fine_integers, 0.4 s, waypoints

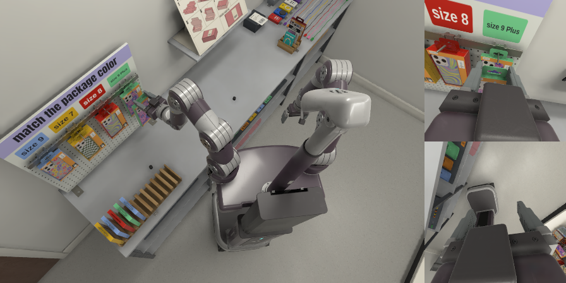R 345 -228 215, 0 0 -100, 0 -100 0, 94. L 419 513 404, 68 72 -17, 73 -69 0, 55. Base. Camera -292 293 1435, 41 -7 -91, -11 -99 2
34510,-22805,21504,31408,8,-34,9400,41906,51330,40374,-19045,-8198,-16124,5514,0,0,0

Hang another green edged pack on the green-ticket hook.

34509,-22790,21508,31403,3,-32,9400,43412,52132,40283,-19401,-7975,-16239,5234,-6,-4,-1
